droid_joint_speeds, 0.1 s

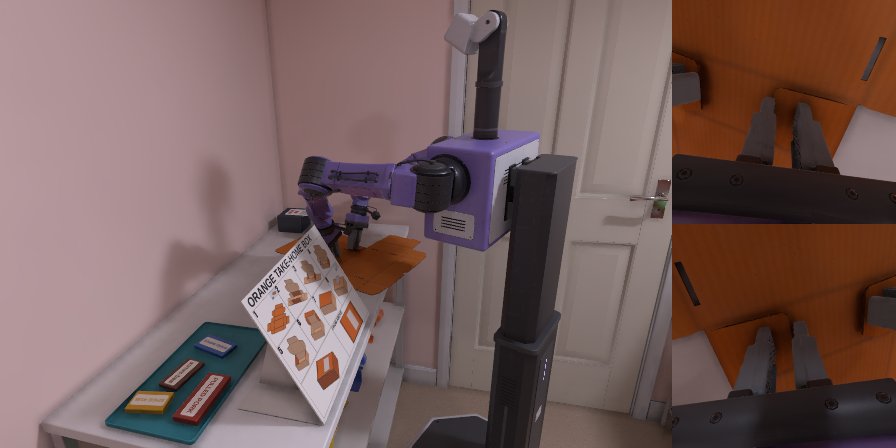R joints 84 26 68 73 -53 -61 50, 561 -75 26, -2 34 -94, -7 94 34, 20. L joints 94 18 51 76 -46 -46 56, 553 41 26, 3 -34 -94, -6 94 -34, 20. Torso joints 837. Base. Camera -403 1102 671, 62 -70 -34, -76 -65 -4

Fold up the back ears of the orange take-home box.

[0.00, -0.01, 0.00, -0.01, 0.00, 0.00, 0.00, 0.78, -0.03, 0.01, 0.03, -0.04, 0.05, -0.04, -0.03, 0.78, 0.000, 0.000, 0.000, 0.00]
